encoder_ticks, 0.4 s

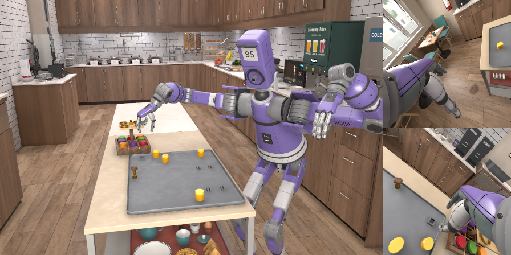R joints 132 95 -84 116 65 -82 54, 449 -479 170, 0 -1 -100, 82 -57 1, 28, tips 15 17 124, 15 77 125, 6 43 74, -10 40 66. L joints 152 93 -73 118 94 -97 26, 388 392 300, 0 0 -100, -100 0 0, 96, tips 15 12 123, 21 -106 124, 4 -106 125, -13 -107 122. Torso joints 325. Base. Camera 1536 770 632, -73 -63 -27, -65 76 -2
3550,3130,1095,3368,2789,1113,2665,28,15,17,124,15,77,125,6,43,74,-10,40,66,3777,3102,1212,3394,3120,943,2343,96,15,12,123,21,-106,124,4,-106,125,-13,-107,122,325,0,0,2048

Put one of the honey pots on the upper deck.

3523,2980,1076,3441,2739,1038,2886,28,15,17,124,15,77,125,6,43,74,-10,40,66,3774,3108,1204,3399,3118,952,2343,96,15,12,123,21,-106,124,4,-106,125,-13,-107,122,329,0,0,2048
